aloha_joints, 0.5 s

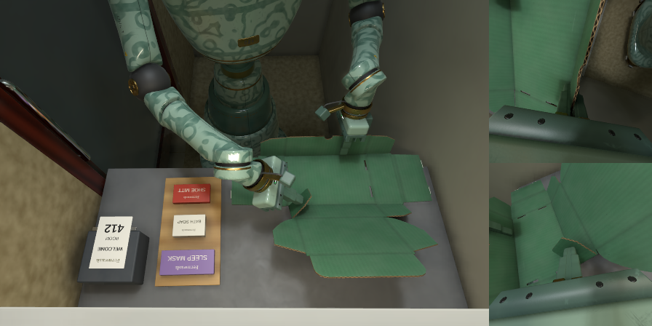R joints 38 8 -34 71 71 -71 -20, 567 -8 912, 32 63 -71, 89 -45 0, 0. L joints 20 21 -30 103 56 -107 -39, 458 173 873, 31 -9 -95, -91 27 -32, 3. Torso joints 415. Base. Camera 761 -179 1597, -42 10 -90, 28 96 -2
[0.352, 0.368, -0.528, 1.802, 0.970, -1.860, -0.686, 0.03, 0.671, 0.136, -0.594, 1.236, 1.242, -1.238, -0.356, 0.00, 0.415, 0.000, 0.000, 0.000]

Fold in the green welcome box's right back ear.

[0.354, 0.367, -0.528, 1.798, 0.977, -1.865, -0.687, 0.05, 0.600, 0.277, -0.574, 1.519, 1.312, -1.367, -0.196, 0.00, 0.415, 0.000, 0.000, 0.000]
